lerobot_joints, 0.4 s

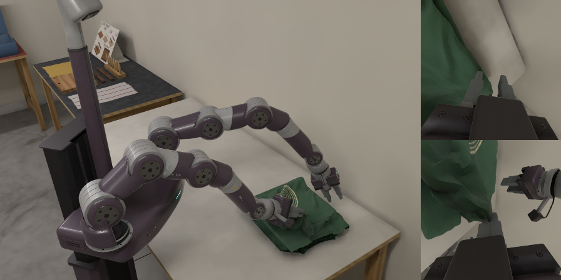R joints -44 54 50 43 -8 -28 -98, 511 275 162, 57 66 -49, 14 51 85, 4. L joints 25 79 -8 70 0 13 72, 619 452 122, 40 19 -89, 90 9 43, 33. Torso joints 838. Base. Camera 664 -891 1137, -32 80 -50, 94 34 -6
{"right_j1.pos": -44.5, "right_j2.pos": 54.3, "right_j3.pos": 49.8, "right_j4.pos": 43.1, "right_j5.pos": -8.2, "right_j6.pos": -28.3, "right_j7.pos": -98.0, "right_grip.pos": 4, "left_j1.pos": 25.2, "left_j2.pos": 78.8, "left_j3.pos": -7.8, "left_j4.pos": 69.7, "left_j5.pos": 0.1, "left_j6.pos": 12.7, "left_j7.pos": 72.1, "left_grip.pos": 35, "t1.pos": 837.7, "forward.pos": 0.0, "left.pos": 0.0, "turn_left.pos": 0.0}

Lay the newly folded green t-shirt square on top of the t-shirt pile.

{"right_j1.pos": -43.7, "right_j2.pos": 58.5, "right_j3.pos": 49.7, "right_j4.pos": 41.3, "right_j5.pos": -9.0, "right_j6.pos": -30.4, "right_j7.pos": -97.8, "right_grip.pos": 2, "left_j1.pos": 25.2, "left_j2.pos": 78.7, "left_j3.pos": -7.8, "left_j4.pos": 69.7, "left_j5.pos": 0.1, "left_j6.pos": 12.7, "left_j7.pos": 72.1, "left_grip.pos": 35, "t1.pos": 837.7, "forward.pos": 0.0, "left.pos": 0.0, "turn_left.pos": 0.0}
